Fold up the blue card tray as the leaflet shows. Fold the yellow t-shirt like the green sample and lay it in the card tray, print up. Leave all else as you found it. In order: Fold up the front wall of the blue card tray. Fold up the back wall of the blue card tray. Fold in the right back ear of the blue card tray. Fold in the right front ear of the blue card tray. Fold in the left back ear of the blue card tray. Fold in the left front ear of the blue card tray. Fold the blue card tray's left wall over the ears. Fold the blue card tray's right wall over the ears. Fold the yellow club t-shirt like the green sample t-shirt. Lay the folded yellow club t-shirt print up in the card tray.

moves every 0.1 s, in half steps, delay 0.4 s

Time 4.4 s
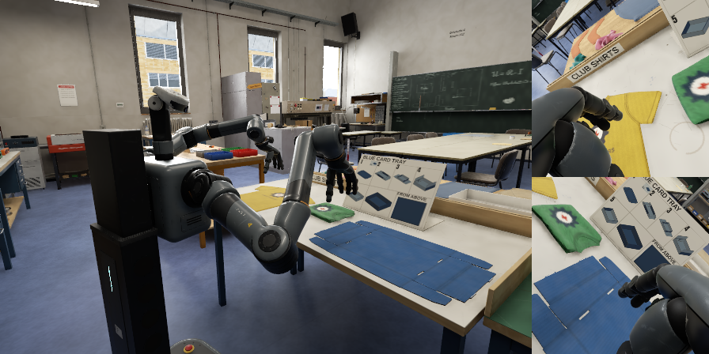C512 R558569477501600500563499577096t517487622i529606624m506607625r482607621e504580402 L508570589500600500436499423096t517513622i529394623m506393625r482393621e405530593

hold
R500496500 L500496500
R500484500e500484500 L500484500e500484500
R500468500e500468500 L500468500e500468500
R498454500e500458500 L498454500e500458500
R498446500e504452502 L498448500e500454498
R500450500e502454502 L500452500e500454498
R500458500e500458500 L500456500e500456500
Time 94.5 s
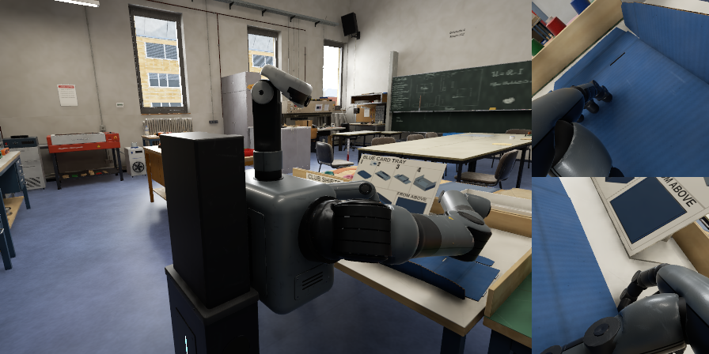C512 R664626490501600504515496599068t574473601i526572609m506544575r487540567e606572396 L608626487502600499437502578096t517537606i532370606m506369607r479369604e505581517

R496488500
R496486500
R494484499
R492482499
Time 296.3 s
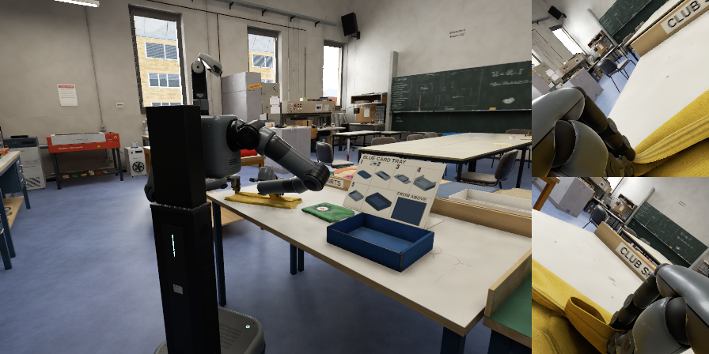C512 R514612626518592535541461582000t515537623i524550625m506550625r487548621e546563515 L455616673517592536459540418000t515463624i524451624m506451625r487452621e364592584

hold
R500502500
hold
hold
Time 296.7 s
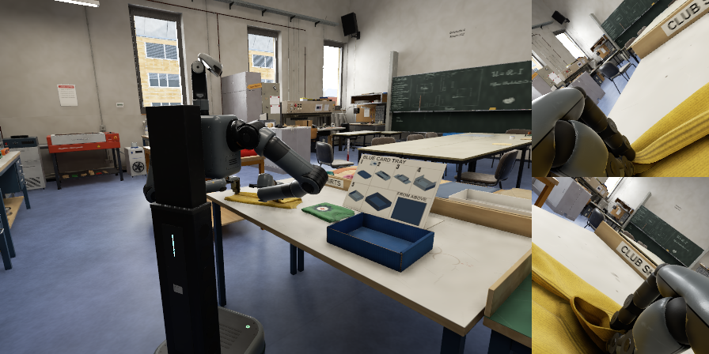C512 R513617625519591538540458581000t515537623i524550625m506550625r487548621e544566514 L455618673519591537459542419000t515463624i524451624m506451625r487452621e364592581

hold
Lm500513493
hold
Li499517490
hold
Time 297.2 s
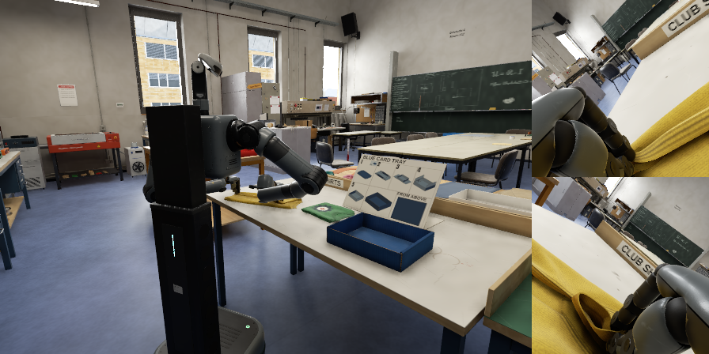C512 R514618625519591537540458581000t515537623i524550625m506550625r487548621e543566514 L455618673519591538460542419000t515463624i524452624m506451625r487452621e364592581

hold
hold
hold
hold
hold
hold
hold
hold
Lt508463480
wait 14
Lt508464481
Rt505529486i499484492m500494495r500505501 Lt506473487i499509495m500508495r500495501
Rt502505497i501506500m500512500r498517501 Lt504497497i501487503m500490499r498482502
Rt501483500i502523501m500521500r498526500 Lt502520501i502473503m500478500r498473500
Rt501476500i502525500m500525500r498526500 Lt502528501i503468501m500474500r498478500
Rt501475501i502521499m500519499r499514499 Lt501525502m500482499r499490499
Rt500489500i501511499m500510499r499506499 Lt500511500m500492499r499493499
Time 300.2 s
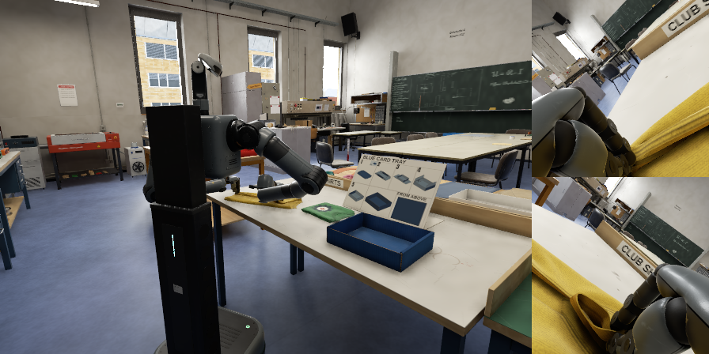C512 R514618625519591537540458581000t515537623i524550625m506550625r487548621e543566514 L455618673519591538460542419000t514460623i523456622m506449626r487452621e364592581

Ri500504500m500503500 Li500497500
Lt500502500
Lt500502500
Lt500503500
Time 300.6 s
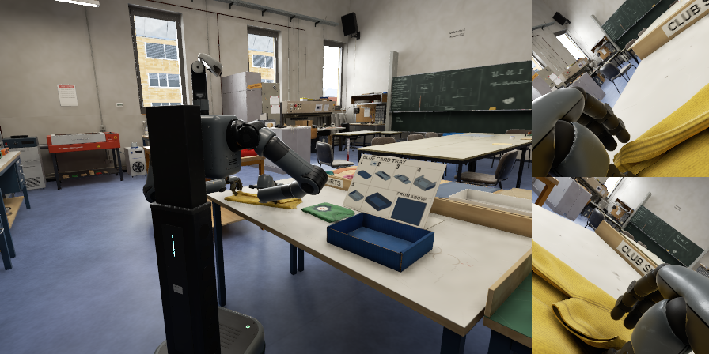C512 R514618625519591537540458581041t517518623i526574625m506575624r485577622e543566514 L455618673519591538460542419042t517482624i526425625m506423625r485426622e364592581

R500498500
L500498498
R500496498
L500498500
R500496498 L498496500
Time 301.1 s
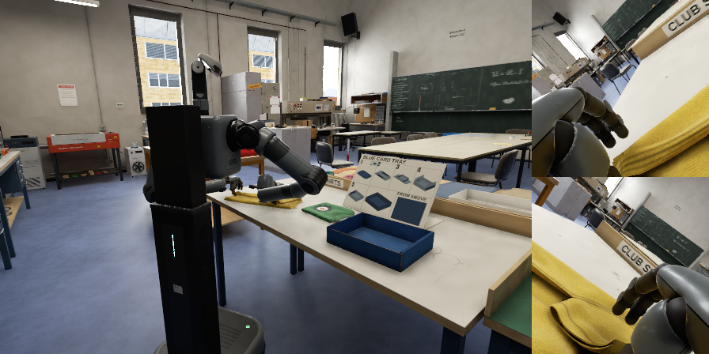C512 R514618625519591537540458581047t517515623i526578625m506579624r485578621e543566514 L455618673519591538460542419046t517484623i526422625m506422625r485421621e364592581

R500496500 L498494498t501501501
R500494498 L498494498t500499500
R498492498 L500492498
R498488496 L500486496
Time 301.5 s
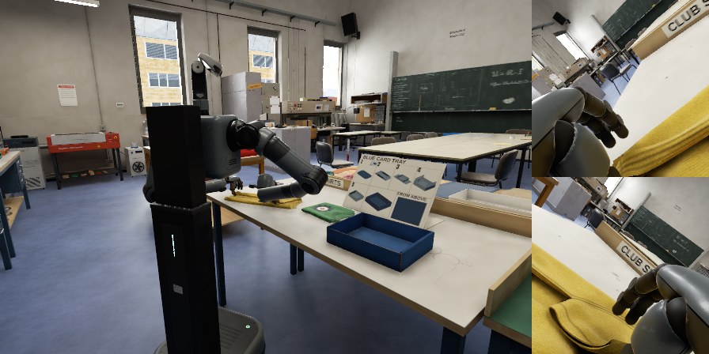C512 R513617625519591537540458581047t517515623i526578625m506579624r485578621e543566513 L455618672519591538459542419048t517486623i526422625m506422625r485421621e364592581

R498482496 L497482494
R497474492e510486497 L495474492e491496507
R495464490e512482499 L495466490e489494509
R493468507498490500500 L495468492498510502500
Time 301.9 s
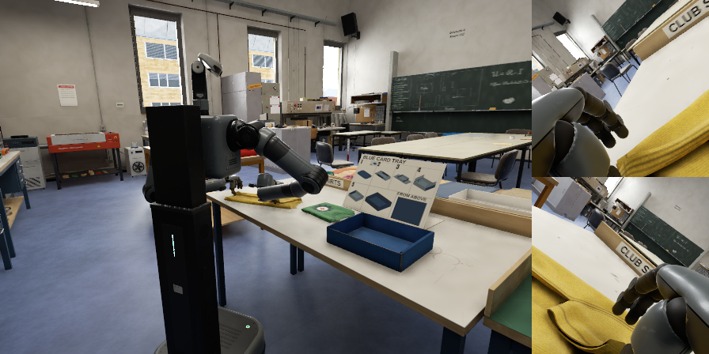C512 R513616624519591537540458581047t517515623i526578625m506579624r485578621e544565513 L454616672519591538460542419047t517485623i526422625m506422625r485421621e363592581

R491478529496478502500 L495478494494524505500
R488482543492472503500 L493482495492532505500
R485484548492470503500 L493484493492532505500
R479484548492470503500 L491482489492532505500
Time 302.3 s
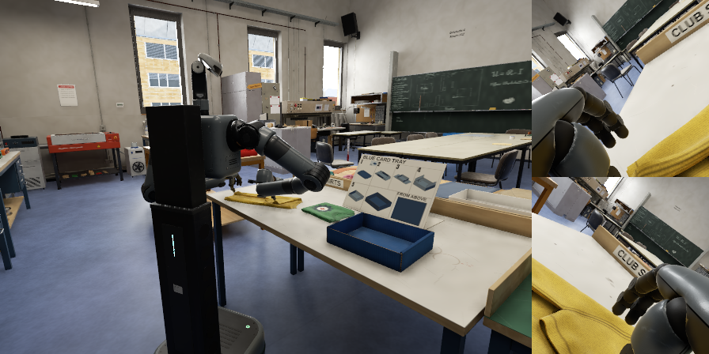C512 R512610623518591538540458582047t517515623i526578625m506578624r485578621e545563512 L453610670520591537459542419047t517485623i526422625m506422625r485421621e362592582

R477484547492470501500 L488482483492532505500
R473482547492470501500 L488484479492532505500
R469482549492470501500 L488484477495532507500
R465484550492470501500e515474563 L486486477495532507500
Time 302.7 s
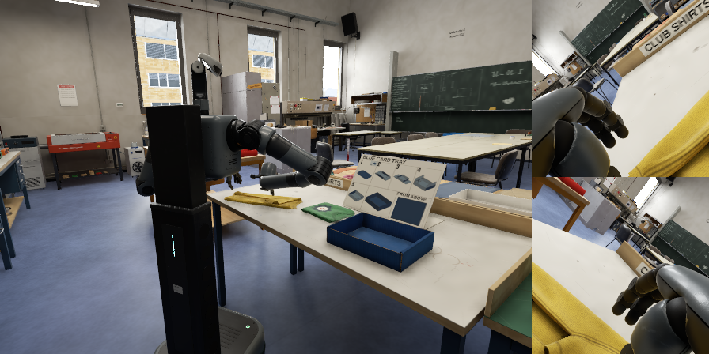C512 R509606632509593535523463590047t517515623i526578625m506578624r485578621e549559518 L452606668524593528440537429047t517485623i526422625m506422625r485421621e351586591

R463488548492470501500 L486488477495534507500
R463492546492470501500 L486492477495534507500
R460496544492470501500 L485496475495532509500
R456498545492470499500 L487500475495532509500
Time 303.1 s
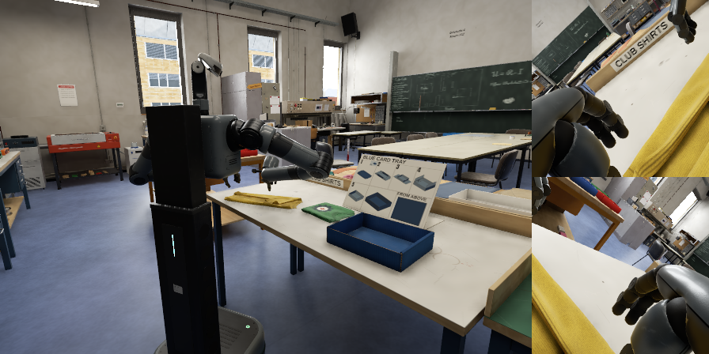C512 R503603643502595531502469595047t517515623i526578625m506578624r485578621e552555529 L450603663525595519423531444047t517485623i526422625m506422625r485421621e340574601

R454500543492472499500 L488500477497532508500
R454500541492472499500 L488500481497532506500
R454498537494470497500 L488498483497532506500
R451498535494470497500e485458572 L490498485497532508500
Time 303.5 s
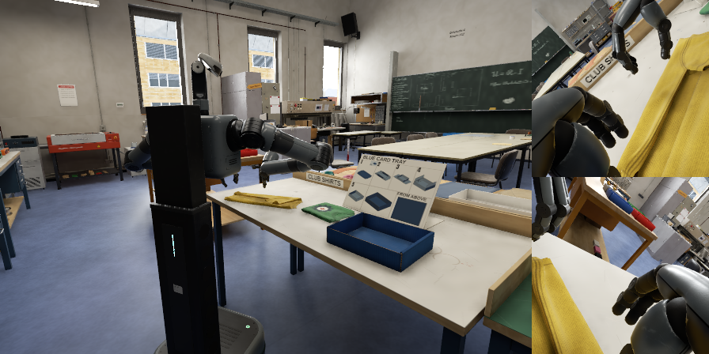C512 R495602652495597524481475595047t517515623i526578625m506578624r485578621e554550543 L447602657523597510410525464047t517485623i526422625m506422625r485421621e331558610

R451500533492470497500 L493500489497532508500
R451500529492470497500 L495500492499532508500
R451498527494472497500 L498498496499532508500
R452498523493472495500 L500498498499532510500
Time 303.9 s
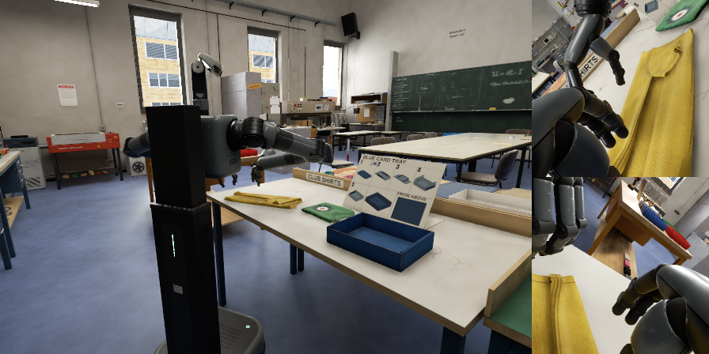C512 R486602660493598518463481591047t517515623i526578625m506578624r485578621e552544559 L444602653520598504403520484047t517485623i526422625m506422625r485421621e329542619

R452500521493470495500 L502498500499534510500
R456500521493470495500e458456557 L502500502501534508500
R458500520493470495500e455464551 L502498500501532508500
R462498518495472494500e456480543 L500498500503528508500
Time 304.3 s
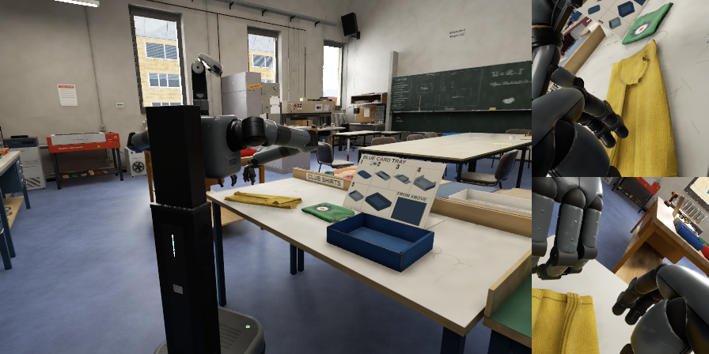C512 R474602668493599510442487580047t517515623i526578625m506578624r485578621e546535574 L443602651513599499401513510047t517485623i526422625m506422625r485421621e332536625

R463498516495472494500 L500500500503522508500
R467498515495470494500 L500500500503512508500
R471500511495470494500 L502500500503504508500
R481498506498480496500
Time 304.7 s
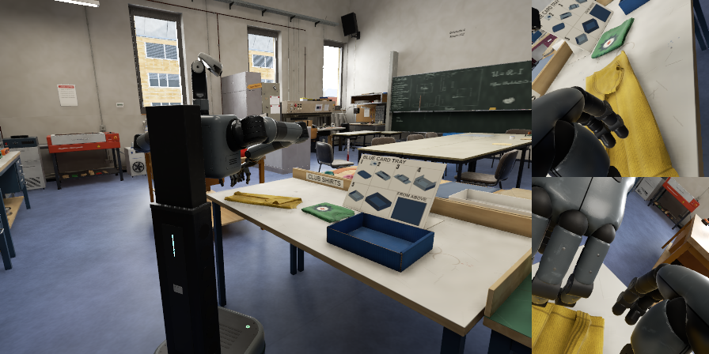C512 R465602672496600504425494566047t517515623i526578625m506578624r485578621e537526587 L443602651506600498406507534047t517485623i526422625m506421625r485421621e337538630

R492498503
hold
hold
hold
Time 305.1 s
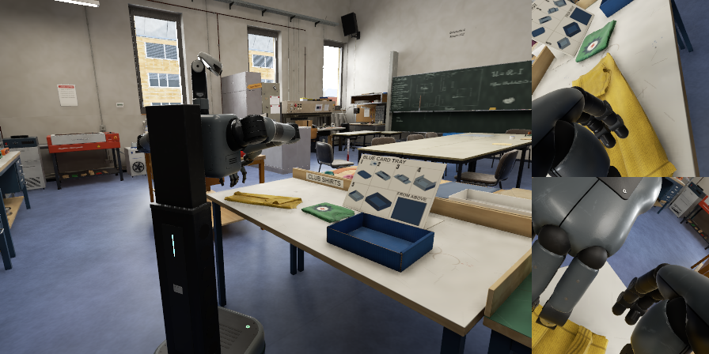C512 R459602675499600500413499549047t517515623i526578625m506578624r485578621e528528594 L443602652501600500409501542047t517485623i526422625m506422625r485421621e340539633

R492524505498498498500 L498522500500500498500
R483546510498496496500 L496546498497500494500
R477556512498494496500 L494556499495500490500
R479552512 L494552501495500490500
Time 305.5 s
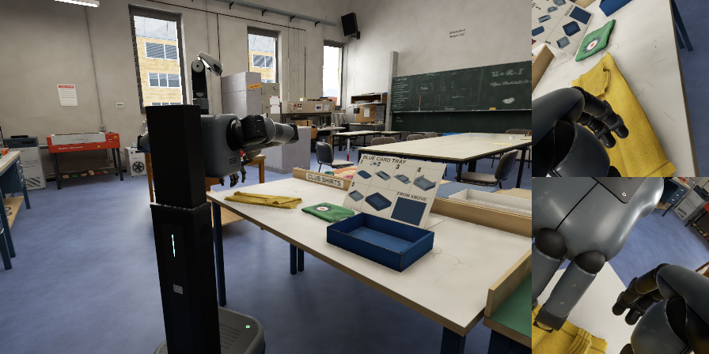C512 R458601675500600500412499548047t517515623i526578625m506578624r485578621e526528595 L443602651501600500409501542047t517485623i526422625m506422625r485421621e340539633

R489540507500498498500e473518511 L498542500
R498528502 L500530500e504510502
R500520500 L502522500
R500522498 L500520500
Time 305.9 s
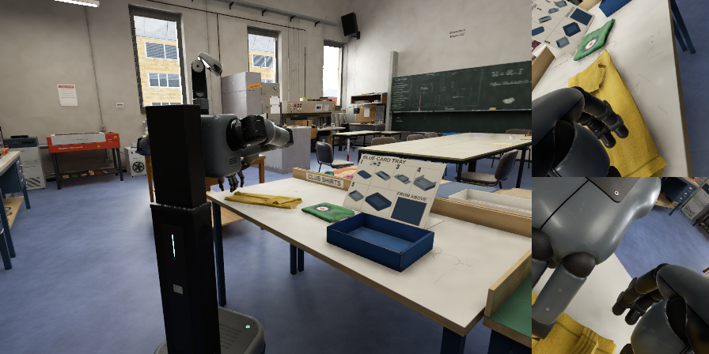C512 R455611678502600498411502545047t517515623i526578625m506578624r485578621e521533597 L442611651505600498409506541047t517485623i526422625m506422625r485421621e340543631

R500520500 L500518498
R500514500 L500514500
R500510500 L500512500
R500510500 L500512500
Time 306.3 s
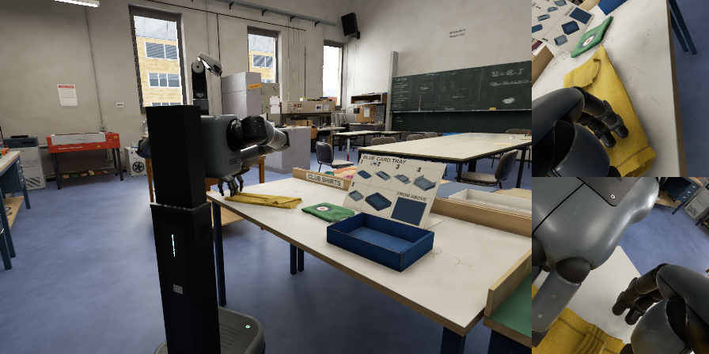C512 R454617678503600498411503545047t517515623i526578625m506578624r485578621e516537598 L442617651506600497409507541047t517485623i526422625m506422625r485421621e341546631

R500510500 L500512500
R500510500 L500512500
R500508500
hold
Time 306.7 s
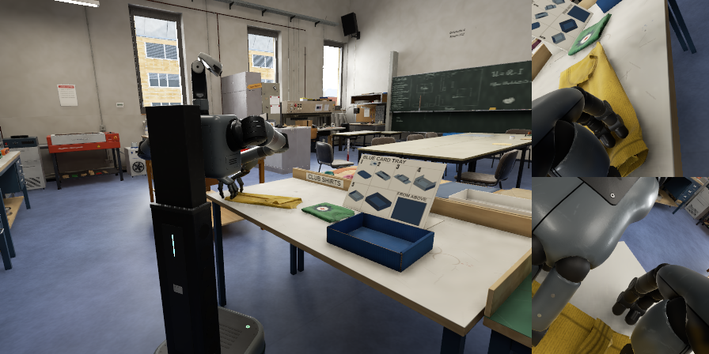C512 R454620678503600498411503545047t517515623i526578625m506578624r485578621e515539598 L442621651507600497409507541047t517485623i526422625m506422625r485421621e341548630

hold
Rt500501501 L498510500
Rt500506501i499495500m500495500r500495500 Lt500495500i500505500m500505500r500505500
hold
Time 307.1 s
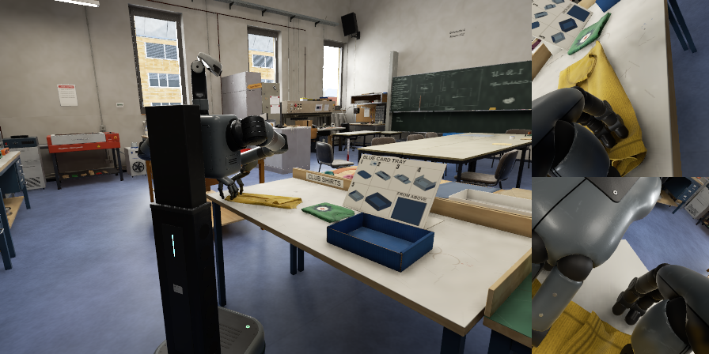C512 R454622678503600499411503545047t516515623i526578625m506578624r485578621e514540598 L442621651507600497409507541047t517485623i526422625m506422624r485421621e342548630

R500506500i499494500m500495500r500495500 Lr500505500
Rt500506500i499494500m500495500r500495500 Lt500495500i499505500m500505500r500505500
Ri499494499m500495500r500495500 L498510500i499505500r500505500
Rt501507499i499494499m500495500r500495500 Li499506500m500505500r500505500
Rt501508499i500495500m500495500r500495500 Lt501496500i499506500m500505500r500505500
Rm500495500r500495500 Lt501496500i499506499m500505500r500505500
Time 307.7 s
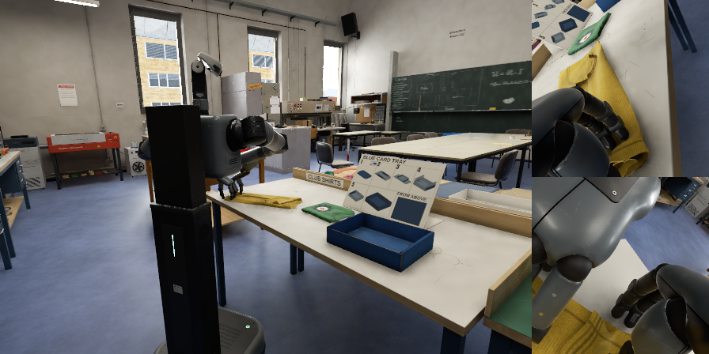C512 R454621678503600499411504545040t516517624i526573625m506574624r485574621e514540598 L443621651507600497409507541042t516483623i526424625m506425624r485426621e341548630

Ri500496500m500495500r500495500 Lt501496500i499507499m500505500r500505500
Rt500505500i500495500m500495500r500495500 Lt500496500m500505500r500505500
Rt500506500i500495500m500495500r500495500 Lt500495500m500505500r500505500
Rt500506500i500495500m500495500r500495500 Lt500495500i500504500m500504500r500505500
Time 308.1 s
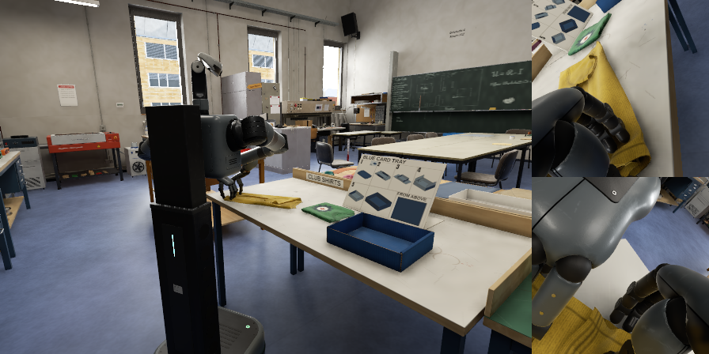C512 R454621678503600499411504545029t516521624i525566624m506568624r486568621e514540598 L443621651507600497409508541035t516480623i526428625m506430624r486432621e342549630

Rt500507500i500495500m500495500r500494500 Lt500495500i500504500m500505500r500505500
R500508502500500502500t501507500i500495500m500495500r500494500 Lt500495500i500504500r500505500
Rt501503500i499495500m500495500r501494500 Lt500495500i500505500m500505500r500505500
Ri499494500m500494500r501494500 Lt500495500m500505500r500505500
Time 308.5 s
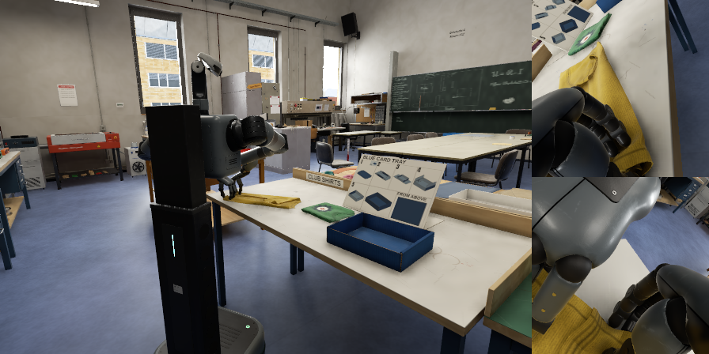C512 R454621678503600499411504545020t516524624i525561625m506561625r486561621e514540598 L443621651507600497409508541026t517477624i525434624m506435624r486438621e342549630

R498508500t500501499i499494500m500494500r501494500 Lt500495500i500505500m500505500r500505500
Ri499493498m500494499r500495499 L494512503t500494500i499506500m500505500r500505500
Rt501512498m500498499 Lt500494500m500505500r500505500
Rt503527492i499488495m500495496 Lt500494500i500501500m500505500
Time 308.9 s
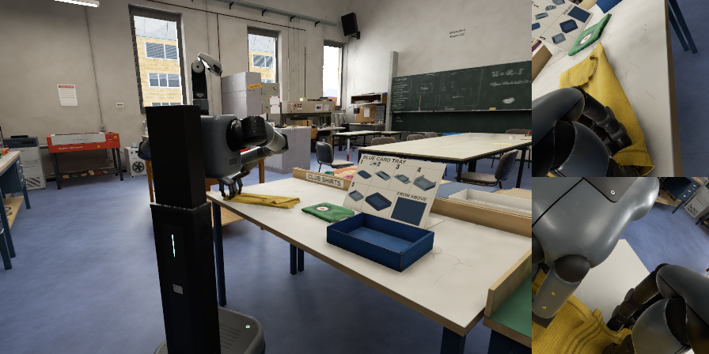C512 R454621678503600499411503545012t517527624i524556625m506556625r487554621e514540598 L443621651507600497409508541017t517471624i525437625m506439624r487444621e342549630

Rt505540484i499484492m500491495 Lt500493499i500500499m500501499
Rt506542480i498481490m500489494 Lt500492499m500500499
Ri498480489 Lt500492499
Rt507540480i498479488m500488494 Lt501496499i500502500r500496500
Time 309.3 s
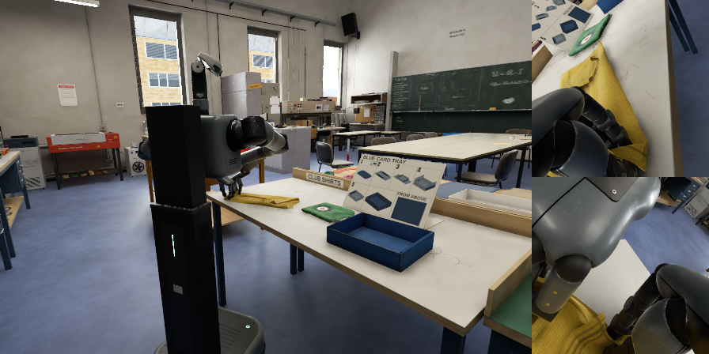C512 R454621678503600499411503545004t516527624i523546623m506550625r487548621e514540598 L443621651508600497409508541007t516466624i525441625m506443625r487450621e341549630

Rt507540480i498478488 Lt503482493i499511497m500506498
Lt505468485i498519493m500511496r500497500
Rm500487493 Lt506461478i498523489m500514494
Rt507540480 Lm500513494
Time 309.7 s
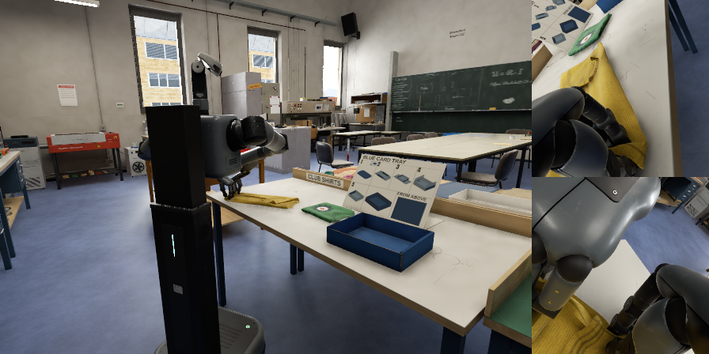C512 R454621678503600499411503545000t515533623i523547624m506549624r487548621e515540598 L443621651508600497409508541005t516462624i525439625m506443625r487452621e341549630

Rm500486493 Li498521490
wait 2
R500492502 L496494502
R500474502 L498478500
R502464500 L504466500t507464479
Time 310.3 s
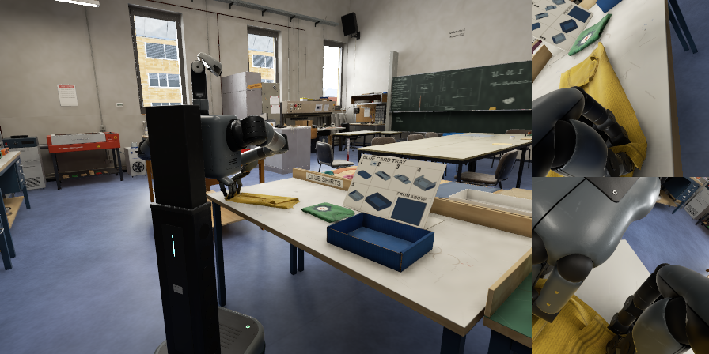C512 R454621678503600499411503545000t515535623i524548624m506550625r487548621e515540598 L443621651507600497409508541000t516458623i524442624m506443625r487448621e341549630

R506462495 L506460497
R510460495 L508458495
R512458495e520470498 L510460495
R514458495 L514458495
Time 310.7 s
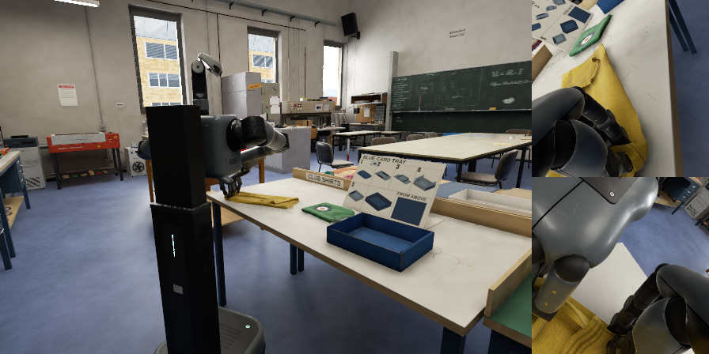C512 R454618678502600499411503545000t515535623i524548624m506550625r487548621e516539598 L442618651507600497409507541000t515458623i524442624m506443625r487448621e341547630

R515456492 L515456492
R521454490 L521454488
R523456490 L523456488
R515472492 L515472492
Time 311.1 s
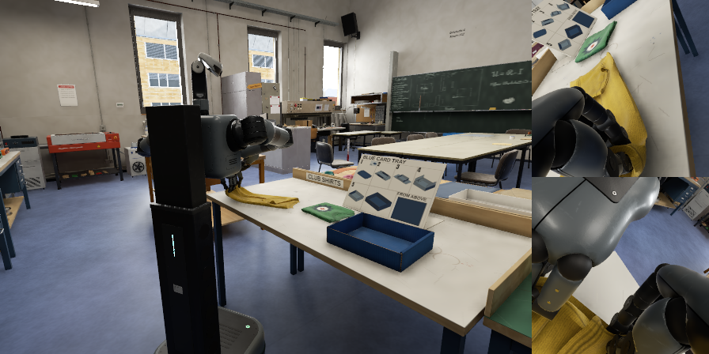C512 R456609677502600499411503545000t515535623i524548624m506550625r487548621e520533597 L444609650506600497409507541000t515458623i524442624m506443625r487448621e340544631

hold
hold
hold
L500500500
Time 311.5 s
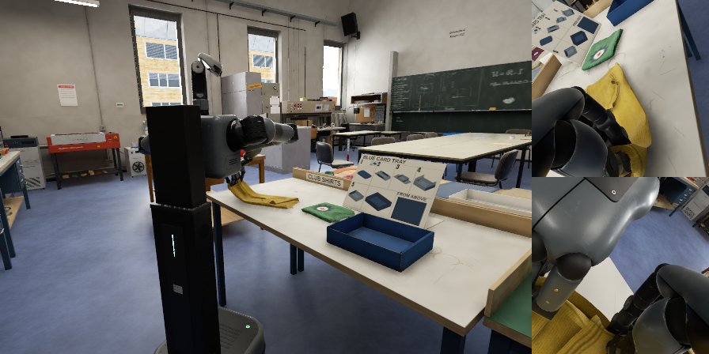C512 R460600675502600499411502545000t515535623i524548624m506550625r487548620e526528595 L448600648506600497409507541000t515458623i524442624m506443625r487448621e341542633

hold
R502500498 L502498498
L502498498
hold
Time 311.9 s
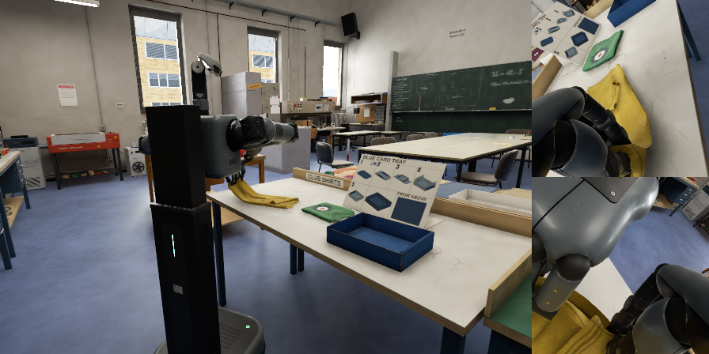C512 R460600675502600499411503545000t515535623i524548624m506550625r487548620e527527595 L448600648506600497409507541000t515458623i524442624m506443625r487448621e341541633

hold
R500500498
hold
hold
hold
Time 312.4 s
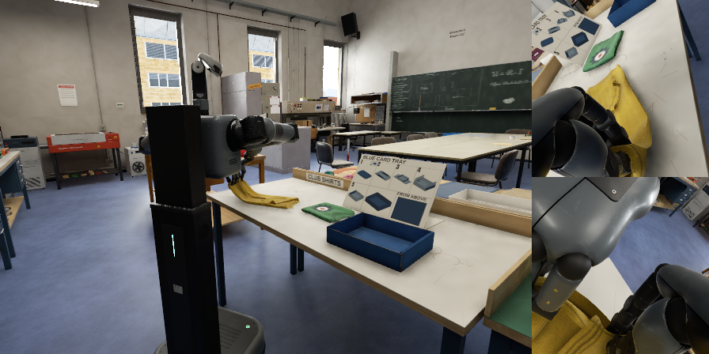C512 R460600675502600499411502545000t515535623i524548624m506550625r487548620e527527595 L449599648506600497409507541000t515458623i524442624m506443625r487448621e341541634

R514480495 L515480492
R529462487502500502500e532476481 L531460487502500502500
R540452480e541470472 L540454482502502504500
R546456477502498504500e545476465 L544456477502502504500
R550458477503498506500 L548458477502500504500e537496528
R552462474501500506500 L550462477502500504500e545500529
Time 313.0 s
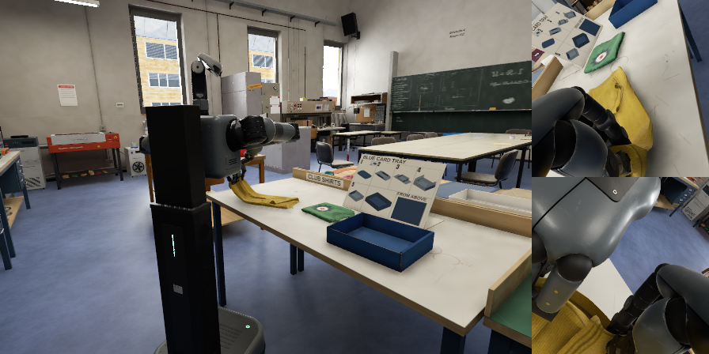C512 R462597674502600499411502545000t515535623i524548624m506550625r487548620e528526594 L451597647507600497409507541000t515458623i524442624m506443625r487448621e342541634

R556464474501500506500 L556464474503500506500
R559472472503500506500 L559470470503500506500
R563472471503500508500 L563472469503500506500
R565478467503500508500 L563478467503500506500
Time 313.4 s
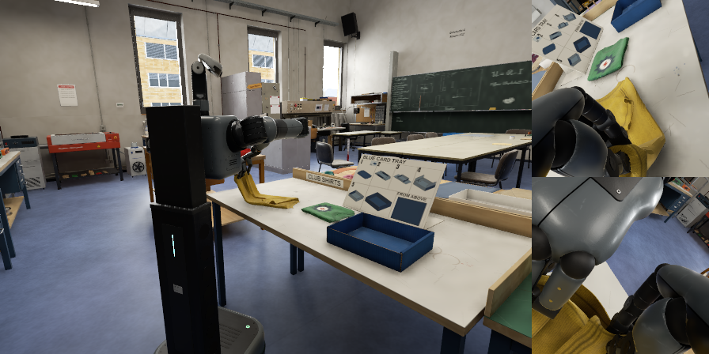C512 R472587669499600502410498545000t515535623i524548624m506550625r487548620e537521587 L460587643503600499409503542000t515458623i524442624m506443625r487448621e349542639

R567484467503500508500 L565484467505500506500
R567490469503500508500e531500447 L567488467505502508500
R567496469503498510500e527506447 L569494469505502508500
R569502469503500510500e526508445 L569500469505500508500
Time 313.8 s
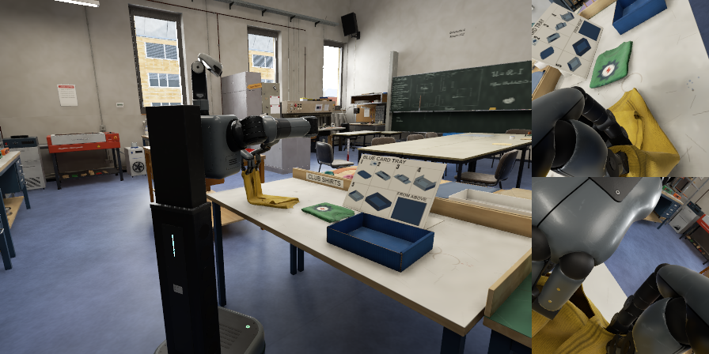C512 R485581663494600504411493545000t515535623i524548624m506550625r487548620e547519576 L473581636498600501410498543000t515458623i524443624m506443625r487448621e362543646

R567510467503500510500e522510445 L567508467505500508500
R565512469503500510500e517510452 L563512467505500506500
R563518471505500510500 L561518469505500506500
R559522472505500510500 L559522470503502508500
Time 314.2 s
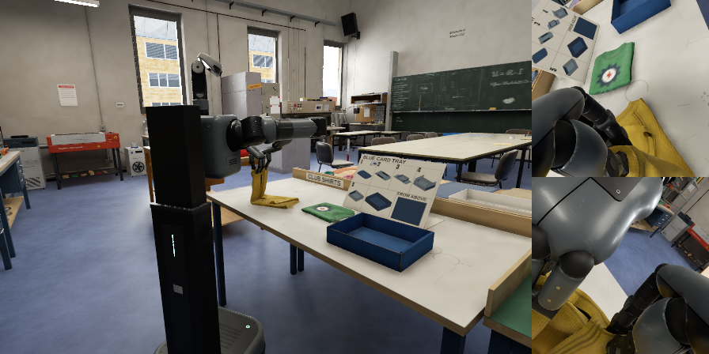C512 R499579656487599507411486544000t515535623i524548624m506550626r487548620e554520564 L487579629492600504410491543000t515458623i524443624m506443625r487448621e380544651

R555528472503500510500 L557526472503502508500
R554532474503500510500 L554530474505500508500
R548536477505500510500 L548536477505500506500
R544538479505500510500 L544538477505500506500
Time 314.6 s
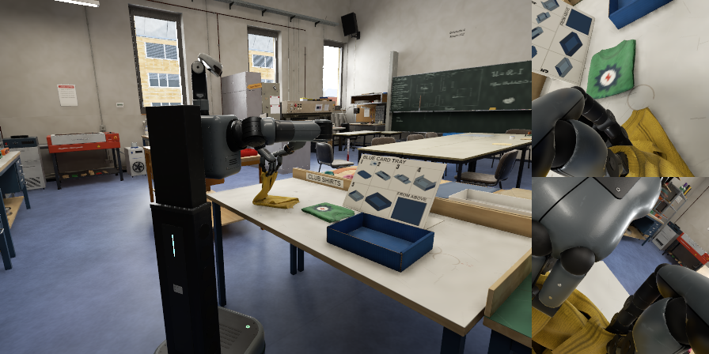C512 R513583649481598510413478544000t515535623i524548624m506550626r487548620e558523553 L501582623486599507411485543000t515458623i524443624m506443625r487448621e398544651

R540540480503500510500e499522492 L538540480505500506500
R536542482503500508500e498522496 L534542482505500506500
R531544485503500508500e497522494 L531544487505500506500
R525546487503500508500 L527544487503502506500
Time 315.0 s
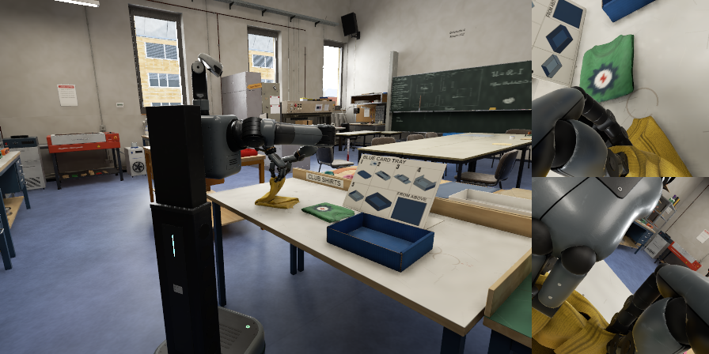C512 R524590644474596514415471543000t515536623i524548624m506550626r487548620e559528546 L512590617480598509412478543000t515458623i524443624m506443625r487448621e413544647

R521546490503500506500 L521544488503502506500
R517540492503500506500 L517540492502500504500
R510524495502500504500 L510524495502500502500
hold
